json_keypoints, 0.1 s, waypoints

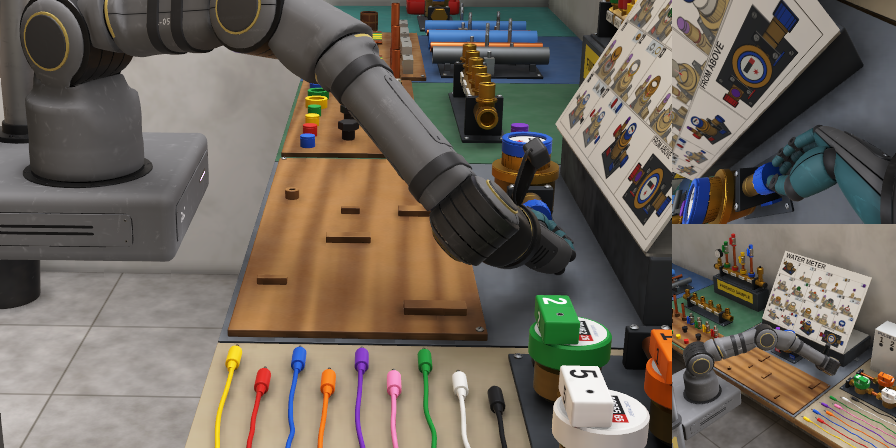R 573 -122 875, 2 100 0, 71 -1 -71, 10, tips 13 28 104, 20 51 105, 5 51 105. Base. Camera 389 -1261 1264, -3 95 -32, 100 3 0
{"arm": {"points": [570.5, -242.4, 874.8, 562.1, -122.2, 885.5, 583.6, -122.7, 864.1], "thumb": [13.2, 28.2, 104.4], "index": [19.6, 51.0, 105.2], "middle": [5.4, 51.2, 104.9]}, "base": [0.0, 0.0, 0.000]}

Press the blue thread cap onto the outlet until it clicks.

{"arm": {"points": [572.3, -229.5, 875.0, 562.2, -109.4, 886.6, 584.9, -109.6, 863.9], "thumb": [13.1, 26.9, 104.7], "index": [19.8, 51.4, 105.5], "middle": [5.4, 51.7, 105.5]}, "base": [0.0, -0.1, -0.001]}
